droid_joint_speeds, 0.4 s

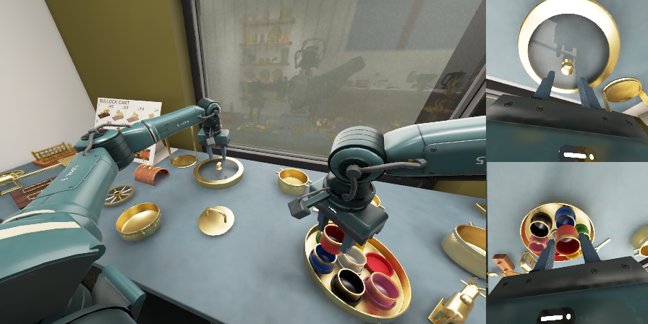R joints 127 12 -114 109 -69 73 -59, 389 -22 106, 17 -11 -98, 57 82 0, 45. L joints 92 54 -84 70 -98 88 -145, 579 424 86, 19 7 -98, -34 94 0, 46. Torso joints 263. Base. Camera 108 43 415, 75 41 -51, 48 -88 0

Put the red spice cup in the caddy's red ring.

[0.04, 0.44, -0.31, 0.03, -0.06, 0.03, 0.12, 0.68, 0.00, 0.00, 0.00, 0.00, 0.00, 0.00, 0.00, 0.58, 0.000, 0.000, 0.000, 0.000]
